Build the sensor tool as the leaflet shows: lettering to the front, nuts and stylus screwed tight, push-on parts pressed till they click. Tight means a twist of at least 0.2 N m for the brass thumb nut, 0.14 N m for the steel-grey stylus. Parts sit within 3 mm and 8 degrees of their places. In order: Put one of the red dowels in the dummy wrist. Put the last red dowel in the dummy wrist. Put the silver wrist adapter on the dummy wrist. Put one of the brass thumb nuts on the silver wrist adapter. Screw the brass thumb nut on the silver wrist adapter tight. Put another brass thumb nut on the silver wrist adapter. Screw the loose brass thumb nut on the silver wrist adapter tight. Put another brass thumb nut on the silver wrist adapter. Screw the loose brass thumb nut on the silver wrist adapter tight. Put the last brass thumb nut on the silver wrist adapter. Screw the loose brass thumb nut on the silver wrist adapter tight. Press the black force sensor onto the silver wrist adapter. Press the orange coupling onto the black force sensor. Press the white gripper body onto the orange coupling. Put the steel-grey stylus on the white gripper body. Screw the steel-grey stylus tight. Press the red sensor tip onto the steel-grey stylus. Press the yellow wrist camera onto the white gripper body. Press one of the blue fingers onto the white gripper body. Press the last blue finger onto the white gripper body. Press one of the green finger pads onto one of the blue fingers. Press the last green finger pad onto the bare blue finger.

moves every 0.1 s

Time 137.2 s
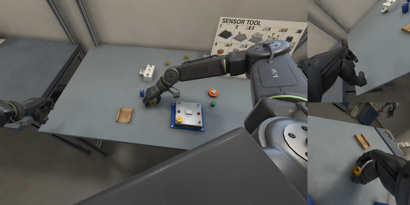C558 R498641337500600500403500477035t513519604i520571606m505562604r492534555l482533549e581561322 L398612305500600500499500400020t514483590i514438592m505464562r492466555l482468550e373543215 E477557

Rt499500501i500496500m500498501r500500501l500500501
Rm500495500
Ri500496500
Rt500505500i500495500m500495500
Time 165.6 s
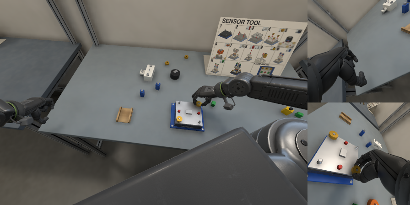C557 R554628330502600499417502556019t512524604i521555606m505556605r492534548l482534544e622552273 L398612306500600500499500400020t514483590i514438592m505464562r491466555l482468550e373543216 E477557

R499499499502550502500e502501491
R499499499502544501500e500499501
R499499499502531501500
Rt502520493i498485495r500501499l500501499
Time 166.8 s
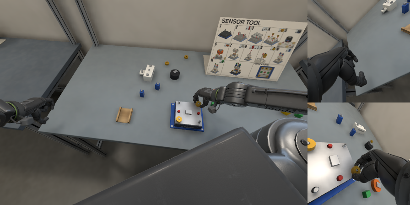C558 R554628329500600500452500588020t512523605i520555606m504555605r492536547l481536543e622552271 L398612306500600500499500400020t514483590i514438592m505464562r491466555l482468550e373543216 E477557

R500499499500497500500t500499500i500502500m500502500
R500500499500486500500t500498500i500502500m500502500
R501500499500474500500t500495500i500506500m500506500r500500501l500499501
R501500499500464500500t500495500m500506500r500499503l501497502
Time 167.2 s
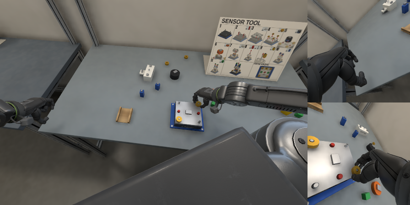C558 R554629329500600500442500582026t512520605i520559606m504559605r492535547l481535543e622551271 L398612306500600500499500400020t514483590i514438592m505464562r492466555l482468550e373543216 E477557

R501499500500461500500m501504500r499501505l501497504
R500499500501460500500i500501500m501501500r500499505l500500504
R499499501501459501500l500500503
R499499500501453501500r500500502
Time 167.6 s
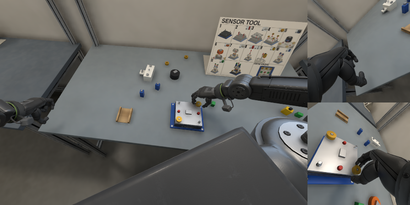C558 R554629329501600499417501555034t512516605i520563606m505563605r492534552l482533547e621547275 L398612306500600500499500400020t514483590i514438592m505464562r491466555l482468550e373543216 E477557

R499498500500446501500r500500502l500500501
R499498499500439501500l500500501
R498497500500434502500r500500502l500500501
R498498499500431502500l500500501
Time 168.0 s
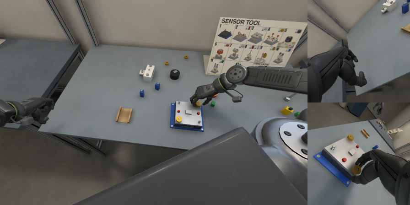C558 R554629329501600500400501492034t512516605i520562606m505562605r492534554l482533548e618550284 L398612306500600500499500400020t514483590i514438592m505464562r492466555l482468550e373543216 E477557

R498498499500429501500r500500501l500500501
R499498499499429500500e472509549
R500498499499430499500
R500499499500437499500l501500501e469499544
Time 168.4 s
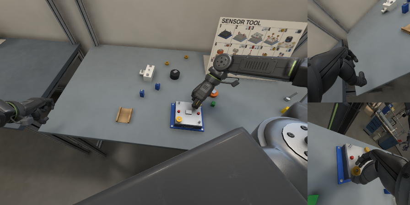C558 R553628329499600501433500426034t512516605i520562606m505562605r492534555l482533549e610553297 L398612306500600500499500400020t514483590i514438592m505464562r492466555l482468550e373543215 E477557

R500499499500443499500e468486542
R501499500500450499500e466473539 Le501499501
R503498500500454498500e464466536
R504498500501461498500e468470529
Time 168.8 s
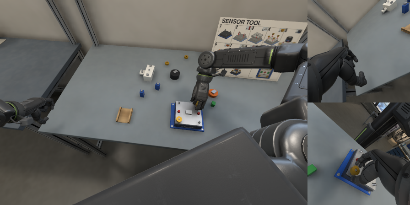C558 R553629329498600500485500401034t512516605i520562606m505562605r492534555l482533550e600547309 L398611306500600500499500400020t514483590i514438592m505464562r491466555l482468550e373543215 E477557

R504497500501473498500
hold
R502499499
hold
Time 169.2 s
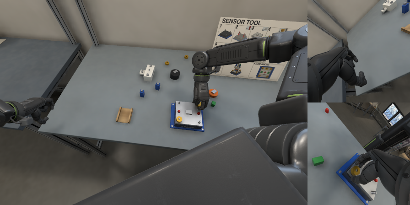C558 R554628329499600500508501400034t512516605i520562606m505562605r492534555l482533550e595542313 L398612306500600500499500400020t514483590i514438592m505464562r491466555l482468550e373542215 E477557

R501500499500500499500
hold
R501500499500501499500t500505500i500495500m500496500
R501500499500504500500t500506500i500493500m500495500
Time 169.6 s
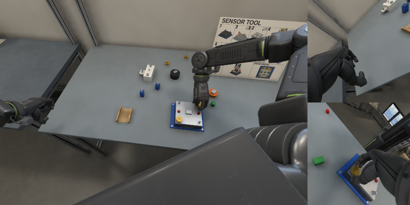C558 R554628329500600500508500400033t512517605i520562606m505562605r492534555l482533550e595542314 L398612306500600500499500400020t514483590i514438592m505464562r492466555l482468550e373542215 E477557

R501500500500506500500t500506500m500495500
R501500500500506500500t500506500i500493500m500495500
Rt500505500i500493500m500495500
R501499499500502500500t501502499i499497499m500498499
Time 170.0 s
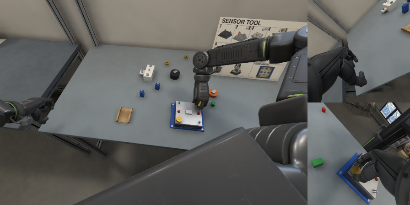C558 R554628329500600500503500400022t512522605i521555606m505557606r492534555l482533550e596543313 L398612306500600500499500400020t514483590i514438592m505464562r491466555l482468550e373542216 E477557

R500499500500507500500t502510497i499495498m500495498r500500499l500500499
R500500500500521500500t502518494i498492496m500492496r500500497l500500498
R500500500500538500500t503522493i498489497m499490496e523513480
R500500499501554501500t503520493i498489496l500500498e535520467
